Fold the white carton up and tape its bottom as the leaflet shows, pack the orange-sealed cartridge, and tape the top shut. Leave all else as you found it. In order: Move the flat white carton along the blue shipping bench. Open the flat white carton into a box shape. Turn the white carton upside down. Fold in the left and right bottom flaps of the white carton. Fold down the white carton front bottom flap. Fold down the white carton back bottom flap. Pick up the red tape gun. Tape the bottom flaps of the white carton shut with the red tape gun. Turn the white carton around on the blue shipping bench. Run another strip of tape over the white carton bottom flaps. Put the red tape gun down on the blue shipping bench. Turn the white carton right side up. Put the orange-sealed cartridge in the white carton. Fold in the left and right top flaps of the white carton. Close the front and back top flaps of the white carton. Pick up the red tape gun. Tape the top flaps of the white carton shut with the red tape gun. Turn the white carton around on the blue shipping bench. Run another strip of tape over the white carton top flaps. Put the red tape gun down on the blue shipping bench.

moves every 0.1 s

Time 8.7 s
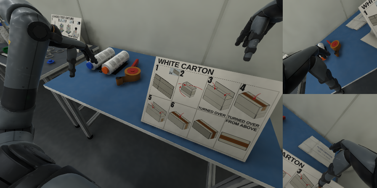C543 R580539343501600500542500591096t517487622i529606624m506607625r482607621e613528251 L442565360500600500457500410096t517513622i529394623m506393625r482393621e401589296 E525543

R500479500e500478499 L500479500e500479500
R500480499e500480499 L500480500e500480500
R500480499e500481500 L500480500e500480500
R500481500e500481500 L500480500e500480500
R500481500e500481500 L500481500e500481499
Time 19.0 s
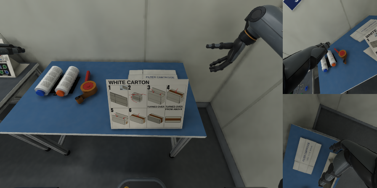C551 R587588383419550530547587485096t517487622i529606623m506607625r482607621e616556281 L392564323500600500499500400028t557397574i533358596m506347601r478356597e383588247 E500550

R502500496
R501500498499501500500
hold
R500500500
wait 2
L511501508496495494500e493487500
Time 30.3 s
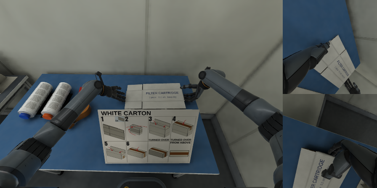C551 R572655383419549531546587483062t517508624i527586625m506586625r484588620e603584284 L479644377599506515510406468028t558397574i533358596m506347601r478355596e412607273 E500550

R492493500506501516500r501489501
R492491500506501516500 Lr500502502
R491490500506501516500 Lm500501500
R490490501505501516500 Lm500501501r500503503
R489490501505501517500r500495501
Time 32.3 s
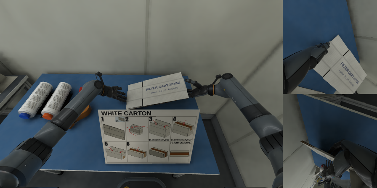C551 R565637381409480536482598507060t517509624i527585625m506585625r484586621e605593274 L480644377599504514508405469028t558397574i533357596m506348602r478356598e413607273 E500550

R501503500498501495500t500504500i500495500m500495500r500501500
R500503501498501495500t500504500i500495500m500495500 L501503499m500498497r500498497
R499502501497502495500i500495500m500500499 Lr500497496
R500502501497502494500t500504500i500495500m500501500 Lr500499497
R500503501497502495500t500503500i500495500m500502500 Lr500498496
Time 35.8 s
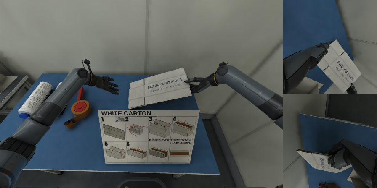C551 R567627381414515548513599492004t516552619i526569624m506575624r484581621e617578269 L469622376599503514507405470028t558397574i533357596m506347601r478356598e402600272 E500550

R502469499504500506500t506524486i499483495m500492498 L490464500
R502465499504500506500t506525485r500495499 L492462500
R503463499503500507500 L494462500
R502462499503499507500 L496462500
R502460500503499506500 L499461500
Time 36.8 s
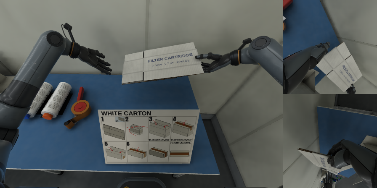C551 R569584380413491549492600504004t517551620i526569624m506575624r485579621e622568264 L465580377599503514507405470028t558397574i533357596m506347601r478356597e396587279 E500550

R502467500503500505500 L500469500
R500483500 L500484500
R499496500
hold
Rt507526484
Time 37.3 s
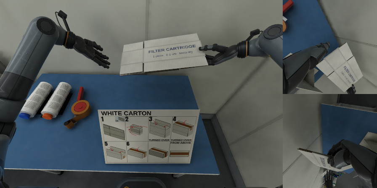C551 R570575380414487548489599507004t517551620i526569624m506575624r485579621e623566264 L465571376599503514507405470028t558397574i533357596m506347601r478356597e395583281 E500550

hold
R500500499500500501500
R500499498
hold
hold
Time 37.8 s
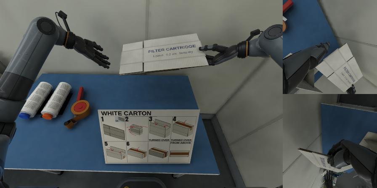C551 R570575380414486548488599507004t517551620i526569624m506575624r485579621e623566264 L465571377599503514507405470028t558397574i533357596m506347601r478356597e395583281 E500550

hold
R500498500 L500498499
R500492500e500493500 L500492499e498490498
R500483500e500483500 L500483500e498481499
R500477499e500479500 L500477499e499478500
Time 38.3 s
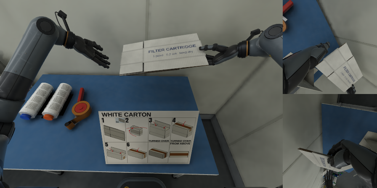C551 R570575380414486548488599507004t517551620i526569624m506575623r485579621e623564264 L465571376599503514507405470028t558397574i533357596m506347601r478356597e395581281 E500550

R500476499t508526483m500492498r500497500e500480500 L500476499e500479500
R500478499e500480500 L500478500e500480500
R500485500e500483500 L500485500e500483498
R500493500e499491500 Le500491498
L500499500
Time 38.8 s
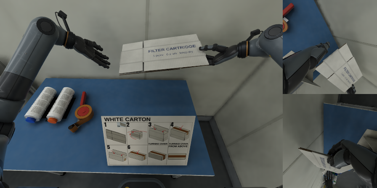C551 R570575380414487548488599507004t518551620i526569624m506574623r485578621e623566264 L465572376599503514507405470028t558397574i533357596m506347601r478356597e395583281 E500550

hold
hold
hold
hold
B500500496
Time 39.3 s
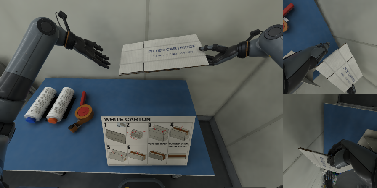C551 R570575380414487548488599507004t518551620i526569624m506574623r485578621e623566264 L465572376599503514507405470028t558397574i533357596m506347601r478356597e395583281 E500550

B500500489
R500500500 B500500479
L502500500 B500500470
R502500499 B500500463
R503500499 B500500457
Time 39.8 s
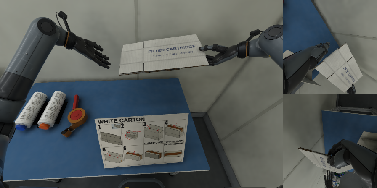C551 R570575380414487549488599507004t518551620i526569624m506574623r485578621e623566264 L465572377599503514507405470028t558397574i533357596m506347601r478356597e395583281 E500550

L501499499 B500500451
B500500444
R500499499 L501499500 B500500438
B500500434
B500500428
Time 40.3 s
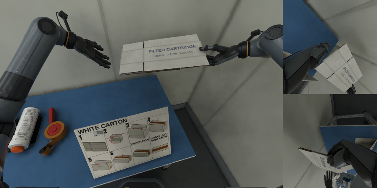C551 R570575380414487548488599507004t518551620i526569624m506574623r485578621e623566263 L465571377599503514507405470028t558397574i533357596m506347601r478356597e396583281 E500550

R501500499 L501500499 B500500424
B500500421
R501499499 B500500420
B500500418
L500499499 B500500417
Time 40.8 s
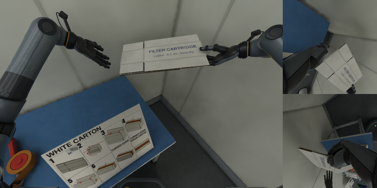C551 R570575380414486548488599507004t518551620i526569624m506574623r485578621e623566263 L465572377599503514507405470028t558397574i533357596m506347601r478356597e395583281 E500550

B500500417
B500500419
B500500420
B500500422
B500500426
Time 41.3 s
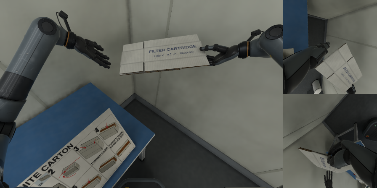C551 R570575380414487548488599507004t518551620i526569624m506574623r485578621e623566263 L465571377599503514507405470028t558397574i533357596m506347601r478356597e395583281 E500550

B500500432
B500500438
B500500442
R498499500 B500500448
L498500499 B500500455
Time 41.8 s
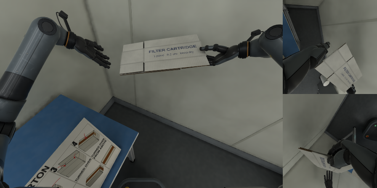C551 R570575380414487548488599507004t518551620i526569624m506574623r485578621e623566264 L465571377599503514507405470028t558397574i533357596m506347601r478356597e395583281 E500550

B500500463
B500500470
R498499500 B500500478
Ri499481494r499497500 B500500486
R498500500 L498500500 B500500494
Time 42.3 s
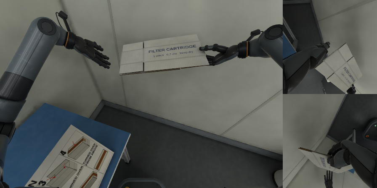C551 R570575380414486548488599507004t518551620i526569624m506574623r485578621e623566264 L465571376599503514507405470028t558397574i533357596m506347601r478356597e395583281 E500550

B497500499
B491500501
B484500500
B477500500
R500497496 B469500500
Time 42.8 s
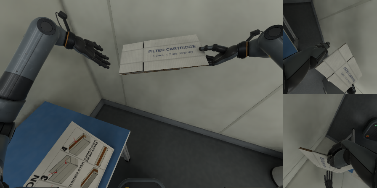C551 R570576380414487548488599506004t518551620i526569624m506574623r485578621e623566263 L465572376599503514507405470028t558397574i533357596m506347601r478356597e395583280 E500550

B462500500
Rm500493499r499497500 B457500500
Rr499497500 B451500500
Rr499497500 B446500500
Rr499497500 B441500500
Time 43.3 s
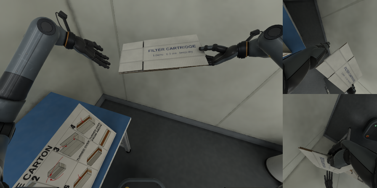C551 R570575380414487548488599506004t518551620i526569624m506574624r485578621e623566263 L465572376599503514507405470028t558397574i533357596m506347601r478356597e395583280 E500550

Rr499497500 B437500500
Rr499497499 B434500500
Rr499497499 B432500500
Rr499497499 B431500500
Rr499498500 B429500499
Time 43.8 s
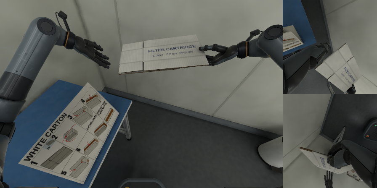C551 R570575380414487548488599507004t518551620i526569624m506574624r485577621e623566260 L465572377599503514507405470028t558397574i533357596m506347601r478356597e395583277 E500550

R500499499r499498500 B429500499
Rr499498500 B430500500
Rr499497500 B432500500
Rr499497500 B433500500
Rr499497500 B436500500
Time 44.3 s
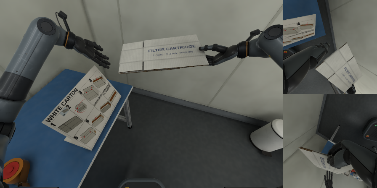C551 R570575380414486548488599507004t518551620i526569624m506574624r485577621e623566264 L465571377599503514507405470028t558397574i533357596m506347601r478356597e395583281 E500550

Rr499497500 B440500500
Rt506527484r499497500 B445500500
Rr499497500 B449500500
Rr499497499 B455500500
Rm500493498r499497499 B461500500
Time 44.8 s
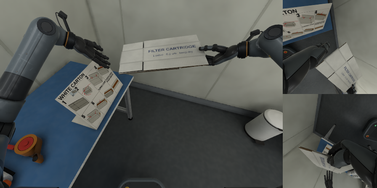C551 R570575380414486548488599507004t518551621i526569624m506574624r485577621e623566264 L465571377599503514507405470028t558397574i533357596m506347601r478356597e395583282 E500550

Rt507527483r499497499 B467500500
Rr499497500 B474500500
Rr499498500 B482500500
Rr499498500 B489500500
Rr499497500
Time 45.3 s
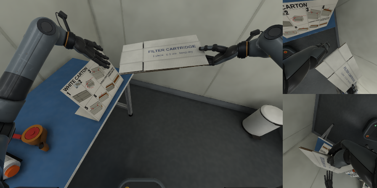C551 R570575380414486548488599507004t518551621i526569624m506574624r485577621e623566265 L465571377599503514507405469028t558397574i533357596m506347601r478356597e395583282 E500550

Rr499497500 B500500504
Rr499497500 B501500512
Rr499497499 B500500521
R498499499r499497499 L498499498 B500500529
Rr499497499 B500500536
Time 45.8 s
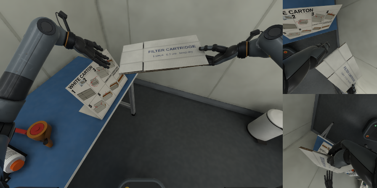C551 R570575380414486548488599507004t518551621i526569624m506574624r485577621e623566264 L465571376599503514507405470028t558397574i533357596m506347601r478356597e395583281 E500550

Rr499498500 L498500499500499500500 B500500543
R498499501r498498500 B500500549
Rr498498500 L499500500 B500500556
Rr498498500 B500500561
Rr498498500 B500500566
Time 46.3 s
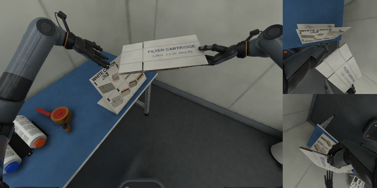C551 R569575380414487548488599507004t518551621i526569624m506574624r485578621e623566264 L464572376599503515507405470028t558397574i533357596m506347601r478356597e395583280 E500550

Rr498497500 B500500570
Rr498497500 L499500499 B500500575
R499500500r498497500 B500500578
Rr498497500 B500500580
Rr498497499 B500500582
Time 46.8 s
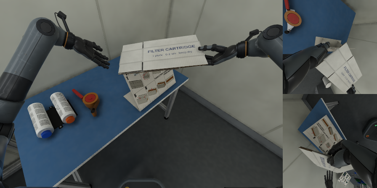C551 R569575380414487548488599507004t518551621i526569624m506574624r485577621e623566264 L464572376599503514507405470028t558397574i533357596m506347601r478356597e395583280 E500550

Rr498497499 L499499499 B500500584
Rr498497499 B500500583
Rr498498500 B500500582
Rr498498500 B500500582
Rr498498500 B500500580
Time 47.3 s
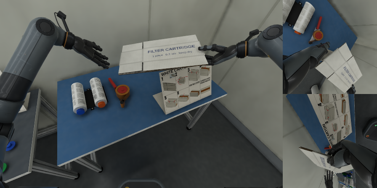C551 R569575380414487548488599507004t518551621i526569624m506574624r485578621e623566264 L464572376599503514507405470028t558397574i533357596m506347601r478356597e395583280 E500550

Rr498498500 B500500575
Rr498498500 B500500572
Rr498498500 B500500567
Rr498497500 B500500562
Rr498497500 B500500558
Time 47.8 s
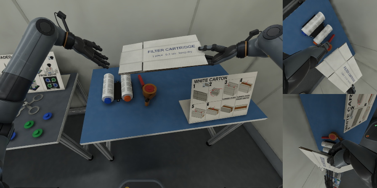C551 R569575380414487548488599507004t518551621i526569624m506574624r485578621e623566264 L464572376599503514507405470028t558397574i533357596m506347601r478356597e395583280 E500550

R501499499r498497500 L502500500 B500500551
Rt507527482r498497500 B500500544
Rr498497500 B500500536
R502500499r498497500 B500500529
Rr498497499 B500500522
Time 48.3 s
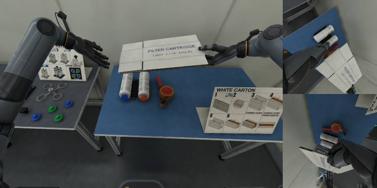C551 R569575380414487548488599507004t518551621i526570624m506574624r485577621e623566264 L464572376599503514507405470028t558397574i533357596m506347601r478356597e395583281 E500550

Rr498497499 B500500515
R501500499r498497499 L502499500 B500500507
Rr498498500
Rr498498500
Ri499481494r498498500
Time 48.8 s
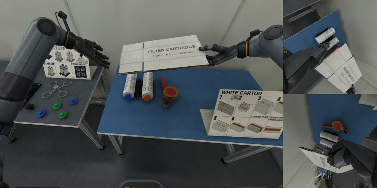C551 R570575380414487548488599507004t518551621i526570624m506574624r485578621e623566264 L465571377599503514507405470028t558397574i533357596m506347601r478356597e395583281 E500550

Rr498498500
R500499500r498498500
Ri499481494r498498500
Rr498497500
Rt506527483r498497500
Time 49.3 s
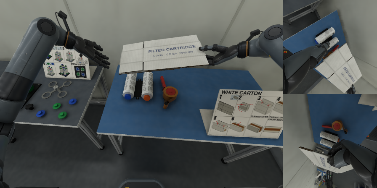C551 R570575380414487548488599507004t518551620i526570624m506574624r485578621e623566264 L465571377599503514507405470028t558397574i533357596m506347601r478356597e395583281 E500550

Ri499481494r498497500
Ri499481494r498497500
R500503494r498497499 L501504490505506503500
R500509486r498497499 L503509477512515507500
R500512480r498497499 L503511469516520509500
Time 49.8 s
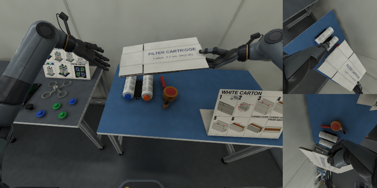C551 R570578376414487549488599507004t518551621i526570624m506574624r485578621e624566261 L466574369600509501508410458028t558397574i533357596m506347601r478356597e394584278 E500550

R500511478500501500500r498498500 L502512467516521509500
R500512479r498498500 L500515469516521509500
R499513481r498498500 L498516470516522509500
R499512482500500501500r498498500 L497517471516521510500
R500512481r498498500 L496517472516521510500
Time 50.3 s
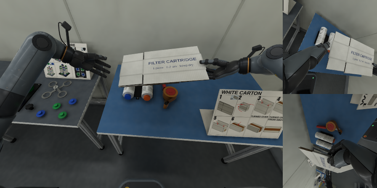C551 R570585365414487550488599507004t518551620i526570624m506574624r485578621e627564250 L465584352590532469501429430028t558397574i533357596m506347601r478356597e390586270 E500550

R501512480r498497500 L494518472516521509500
R500512479r498497500 L493518473517522509500
R499512480500501501500r498497500 L492518475517522510500
R499513481t507527482r498497500 L490519477516521510500
R500512481r498497500 L489520479515521509500
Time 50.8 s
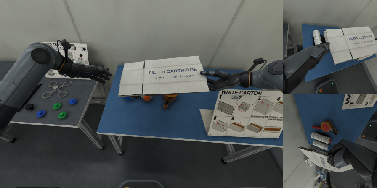C551 R570592355415486551488599507004t518551620i526570624m506574624r485578621e629562239 L459595338565559452480452415028t558397574i533357596m506347601r478356597e387587262 E500550

R500512481r498497500 L489519480516521509500
R500513480r498497499e501496481 L489518482517521510500
R500512480500501500500r498497499e500496482 L488518483516521510500
R500512481r498497499 L487518485516521510500
R500512480r498498500 L486518487516521509500
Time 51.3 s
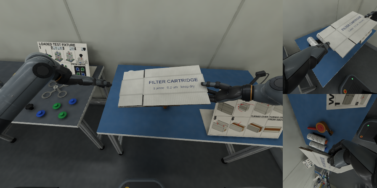C551 R571598344416487552489599507004t518551620i526570624m506574624r485578621e629561230 L451606329532583455452473416028t558397574i533357596m506347601r478356597e383587254 E500550

R500512480r498498500 L486517489516521509500
R500513481r498498500 L487516490516521510500
R500513481501501501500r498498500 L488515492516520510500
R500514481r498498500 L488515494515520509500
R500518483r498498500 L488517496514519507500
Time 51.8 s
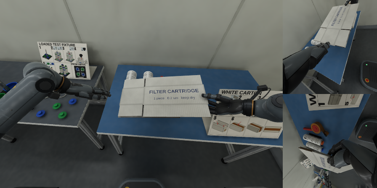C551 R571606333416486553489599508004t518551620i526570624m506574624r485578621e627564219 L443616325503597476426486434028t558397574i533357596m506347601r478356597e381585246 E500550

R499522486r498497500 L489519497513517506500
R500528488499500500500r497497500 L491523500511515504500
R501533490r497497500 L492526502509514502500
R501538493499501500500r497497500e498510502 L493530503507512501500
R501543496t508527482r497497500e498514505 L494532503506510499500
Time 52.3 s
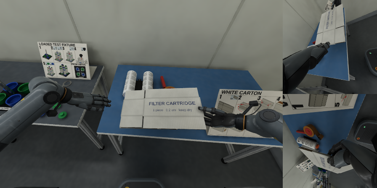C551 R571624328417487554489599507004t518551620i526570624m506574624r485578621e625569216 L438630326494600495411492454028t558397574i533357596m506347601r478356597e381587240 E500550

R501547498499500499500r497497500e495523507 L494536504504509497500
R501550499499500499500r497497500 L494538505502508496500
R501552499499500499500i499481494r497497500 L495539506502507496500
R501553499499501499500i499481494r497497500 L496540506502507496500
R501552499499501499500i499481494r497497499 L496540506502507496500
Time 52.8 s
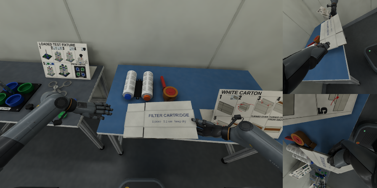C551 R571653327416490554491599506004t519551620i526570624m506574624r485577621e620585220 L436652329501600500405501468028t558397574i533357596m506347601r478356597e385594240 E500550

R501551500499500498500i499481494r497497499 L496539505502506496500
R500537500i499481494r497498500 L498527504502504497500
R500515500t506527482i499481494r497498500 L499511501501502499500
Rt506526483r497498500
Rr497498500
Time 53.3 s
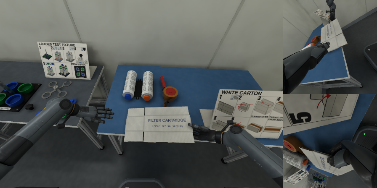C551 R571665328416491553493600505004t519552620i526570624m506574624r485577621e615594223 L435661331505600501404505473028t558397574i533357596m506347601r478356597e389598242 E500550

Rr497498500
Rr497498500
Rr497498500
Rr497498500
Rr497498500
